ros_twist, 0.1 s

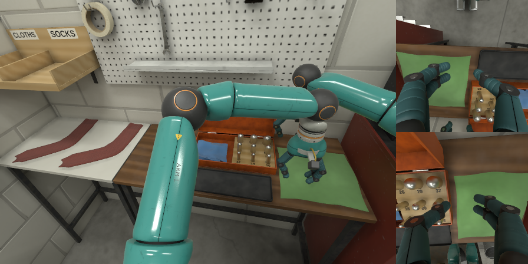R 651 -74 116, 12 -2 -99, -7 -100 1, 42, tips 0 -30 146, 12 29 146, -12 29 147. L 458 -61 117, 0 -2 -100, 7 100 -2, 42, tips 0 30 146, 12 -29 147, -12 -29 146. Base. Camera 28 128 596, 78 17 -61, 16 -98 -7

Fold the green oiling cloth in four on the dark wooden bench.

right_twist: {linear: {x: 0.000, y: 0.000, z: 0.000}, angular: {x: 0.00, y: 0.00, z: 0.00}}
right_gripper: {position: 0.042}
right_thumb: {thumb_x: 0.000, thumb_y: 0.000, thumb_z: 0.000}
right_index: {index_x: 0.000, index_y: 0.000, index_z: 0.000}
right_middle: {middle_x: 0.000, middle_y: 0.000, middle_z: 0.000}
left_twist: {linear: {x: 0.000, y: 0.000, z: 0.000}, angular: {x: 0.00, y: 0.00, z: 0.00}}
left_gripper: {position: 0.042}
left_thumb: {thumb_x: 0.000, thumb_y: 0.000, thumb_z: 0.000}
left_index: {index_x: 0.000, index_y: 0.000, index_z: 0.000}
left_middle: {middle_x: 0.000, middle_y: 0.000, middle_z: 0.000}
cmd_vel: {linear: {x: 0.027, y: -0.151}, angular: {z: 0.00}}
